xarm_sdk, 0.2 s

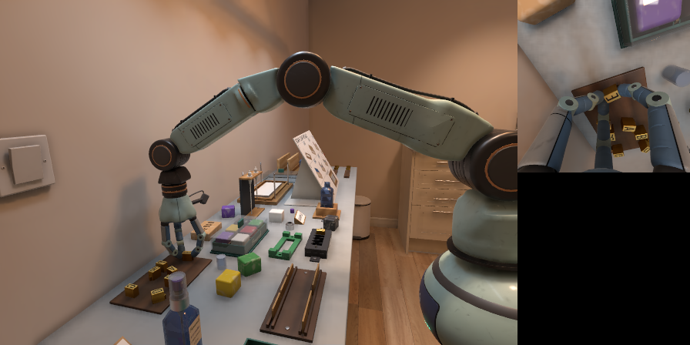R 624 78 30, -1 -1 -100, -69 73 0, 16, tips 0 -8 147, 27 16 147, -7 4 147. Base. Camera 179 640 369, 37 -91 -20, -93 -36 -4
arm.set_servo_cartesian([624.1, 78.0, 29.7, 179.8, -0.8, -136.6])
arm.set_gripper_position(94)
arm.move_thumb(0.0, -7.9, 146.5)
arm.move_index(26.9, 16.0, 146.7)
arm.move_middle(-7.3, 3.9, 147.0)
base.move(0.0, 0.0, 0.0)

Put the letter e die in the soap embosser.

arm.set_servo_cartesian([624.0, 78.0, 35.8, 179.8, -0.8, -136.6])
arm.set_gripper_position(6)
arm.move_thumb(0.0, -3.3, 144.3)
arm.move_index(15.6, 8.7, 142.4)
arm.move_middle(-1.5, 3.7, 144.3)
base.move(0.0, 0.2, 0.0)
